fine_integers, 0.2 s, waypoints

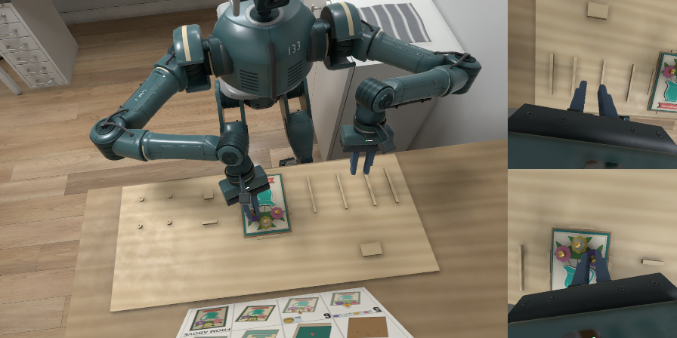R 475 -117 47, 35 10 -93, 25 -97 -1, 12. L 435 167 107, 31 -4 -95, -16 -99 -1, 22. Base. Camera 821 -126 851, -51 3 -86, 16 99 -5
47506,-11723,4686,-30108,-3776,-5589,1178,43464,16744,10672,30763,-2441,4968,2191,0,0,0

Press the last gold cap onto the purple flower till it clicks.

47504,-11722,4385,-30108,-3752,-5618,23,43461,16744,10662,30766,-2443,4972,2191,-23,-4,-1
